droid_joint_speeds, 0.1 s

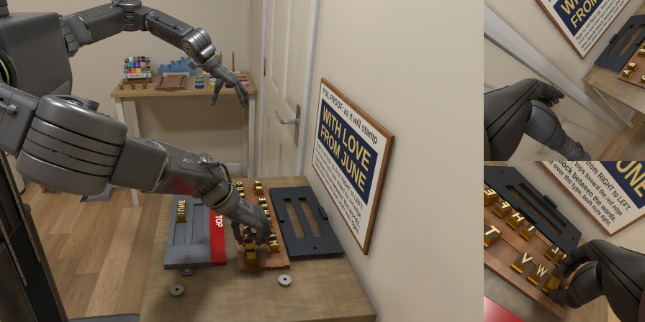R joints 88 43 -123 104 33 -49 94, 541 -189 50, 0 0 -100, 100 -2 0, 25, tips 13 20 105, 20 58 105, 6 58 106, -8 33 55, -18 33 50. L joints 113 66 -122 113 70 -45 42, 529 264 213, 0 0 -100, -97 26 0, 81, tips 13 10 103, 18 -89 104, 3 -90 105, -11 -90 102, -24 -88 86. Torso joints 855. Base. Camera 462 -766 555, 9 88 -47, 99 -11 0

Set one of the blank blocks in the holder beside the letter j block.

[-0.07, -0.02, 0.02, -0.05, -0.05, 0.01, 0.02, 0.80, 0.000, 0.017, 0.000, -0.003, -0.018, 0.000, 0.000, -0.022, 0.000, 0.000, 0.000, 0.000, 0.000, 0.000, 0.000, 0.00, 0.01, 0.00, 0.01, 0.00, 0.00, 0.00, 0.00, 0.000, 0.000, 0.000, 0.000, 0.000, 0.000, 0.000, 0.000, 0.000, 0.000, 0.000, 0.000, 0.000, 0.000, 0.000, 0.000, 0.000, 0.000, 0.00]
